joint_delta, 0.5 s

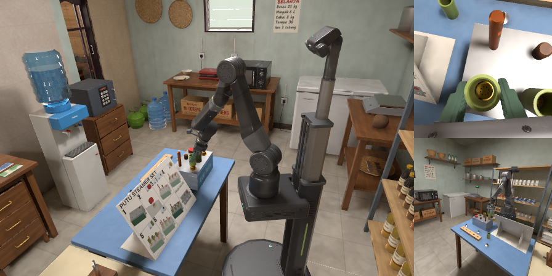R joints 38 32 107 42 20 114, 411 -271 194, 47 -7 -88, -15 -99 0, 39. Torso joints 515. Base. Camera 368 1012 998, -3 -88 -47, -100 6 -4

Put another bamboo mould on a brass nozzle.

R506524498546487445490
